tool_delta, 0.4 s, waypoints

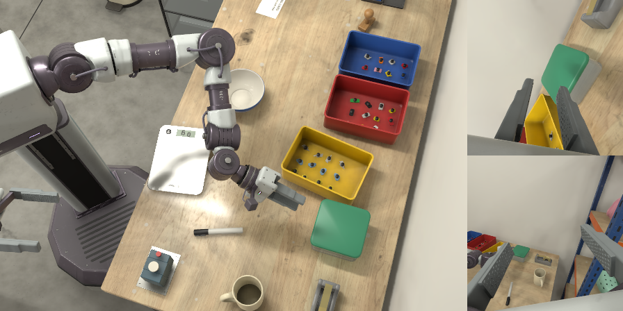R -425 944 309, 99 8 -8, -4 -36 -93, 104. L 72 1360 473, 86 36 -37, -39 92 -3, 34. Camera 2401, -7 91 41, 100 8 0

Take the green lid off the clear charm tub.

R500500500500500500500 L485572550513493518500
